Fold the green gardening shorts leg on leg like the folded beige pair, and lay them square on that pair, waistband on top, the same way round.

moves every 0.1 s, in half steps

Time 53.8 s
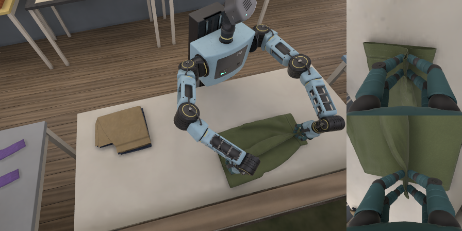C557 R557745331493594533521533408001t518495631i519512631m481511631r481495631e503677361 L653747372494595529521530407001t519512630i519495632m481494632r481511631e641683431

R505532480489500498500 L504518490489502498500
R503526484489500498500 L504516493490500499500
R504522487490502499500 L503514494490500499500
R501512493
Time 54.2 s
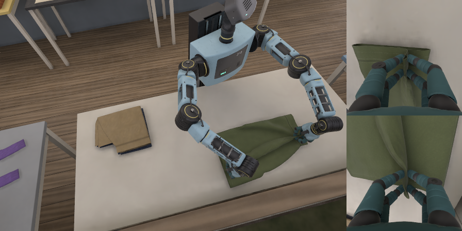C557 R558750327494596526521527406001t518495631i519512631m481511631r481495631e504678361 L654750370495597523521524405001t519512630i519495632m481494632r481511631e642684432

hold
R499500501499500499500
hold
hold
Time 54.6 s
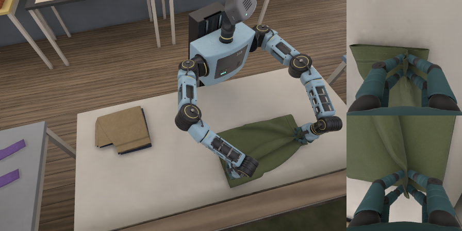C557 R558751327495597525521526406001t518495631i519512631m481511631r481495631e504678361 L654751370495597522521522405001t519512630i519495632m481494632r481511631e643684432

hold
hold
hold
L500500506
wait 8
